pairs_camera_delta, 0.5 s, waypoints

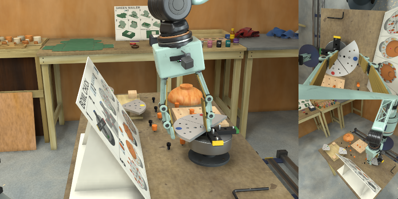R 112 74 987, 18 92 35, -98 21 -3, 87. Base. Camera 507, -1 -94 -34

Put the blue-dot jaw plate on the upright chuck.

position x=+0 y=+1 z=+0 rotation rx=+0.0 ry=+0.0 rz=+0.1 grip=+10 | base forward=+0 left=+0 turn_left=+0.0
